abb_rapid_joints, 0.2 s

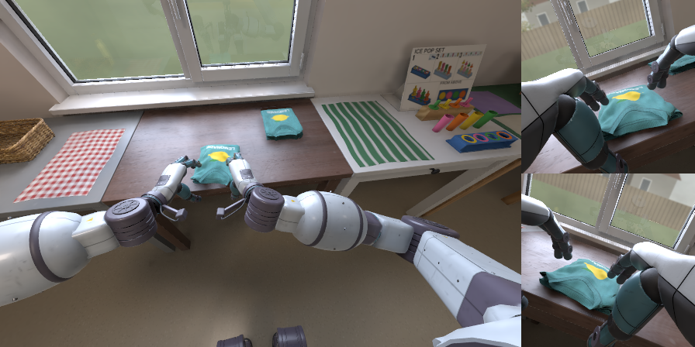R joints 63 36 -66 132 -13 -75 80, 611 38 52, 44 28 -85, 89 0 45, 104, tips 22 -4 153, 30 121 155, 6 120 155. L joints 80 69 -83 135 -11 -53 102, 619 167 54, 43 -30 -85, -89 0 -45, 103, tips 21 4 153, 30 -119 154, 5 -119 154. Torso joints 380. Base. Head -8 52. Camera 228 -11 563, 61 -9 -79, -14 -99 0
T_ROB_R: MoveAbsJ [62.9,35.5,-65.9,132.1,-13.3,-75.4,79.6], vmax, fine, tool0;
T_ROB_R: g_MoveTo 104.4;
T_ROB_R: Set_thumb [21.6,-4.5,153.5];
T_ROB_R: Set_index [30.3,120.5,154.8];
T_ROB_R: Set_middle [5.5,120.2,154.7];
T_ROB_L: MoveAbsJ [80.4,68.7,-83.1,135.4,-10.7,-52.5,102.2], vmax, fine, tool0;
T_ROB_L: g_MoveTo 102.6;
T_ROB_L: Set_thumb [21.3,3.7,152.9];
T_ROB_L: Set_index [29.9,-119.3,154.3];
T_ROB_L: Set_middle [5.3,-119.3,154.4];
Set_torso [379.7];
Set_base [0.0,0.0,0.0];
Set_head [-8.0,51.9];

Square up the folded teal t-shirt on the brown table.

T_ROB_R: MoveAbsJ [62.8,35.4,-65.6,130.6,-12.7,-74.1,79.8], vmax, fine, tool0;
T_ROB_R: g_MoveTo 104.5;
T_ROB_R: Set_thumb [21.7,-3.8,153.5];
T_ROB_R: Set_index [30.2,119.9,154.8];
T_ROB_R: Set_middle [5.6,120.0,154.7];
T_ROB_L: MoveAbsJ [80.8,67.7,-83.1,133.7,-9.6,-51.5,101.5], vmax, fine, tool0;
T_ROB_L: g_MoveTo 105.2;
T_ROB_L: Set_thumb [21.3,5.1,153.0];
T_ROB_L: Set_index [29.9,-120.7,154.3];
T_ROB_L: Set_middle [5.3,-120.9,154.4];
Set_base [0.0,-0.1,0.0];
Set_head [-8.1,51.9];
